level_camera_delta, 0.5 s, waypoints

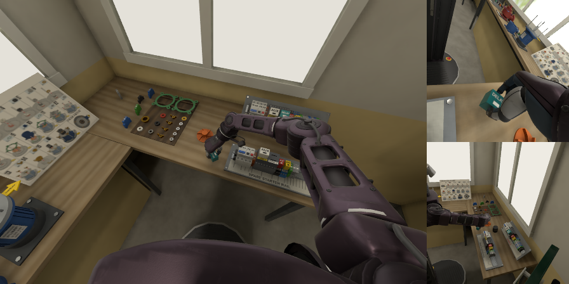R -1 613 340, 0 100 0, -91 0 -41, 16, tips 13 18 105, 13 57 106, 6 37 57, -8 34 51, -18 33 46. Base. Camera 666, 0 83 56, 100 0 0

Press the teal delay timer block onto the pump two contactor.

R518420498500526501485t501514497i502486496m500500497r500500497l500501498 B500500500
